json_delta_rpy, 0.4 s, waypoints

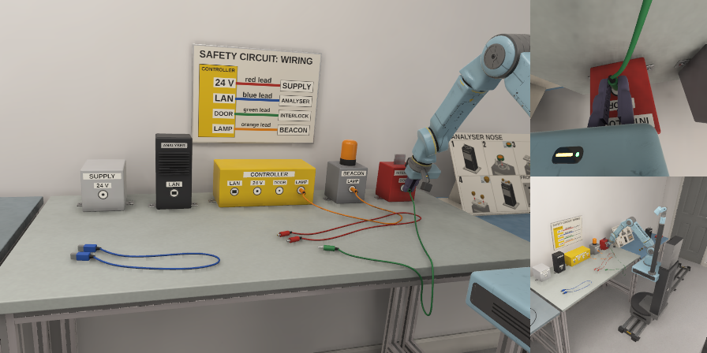R 671 46 878, 43 1 -90, -1 100 0, 11. Base. Camera -461 850 1230, 93 -26 -25, -26 -96 6

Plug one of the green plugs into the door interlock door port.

{"arm": {"position": {"x": 8.2, "y": -0.1, "z": 0.0}, "rotation": {"roll": -0.1, "pitch": -0.3, "yaw": 0.5}, "grip": 0.00}}
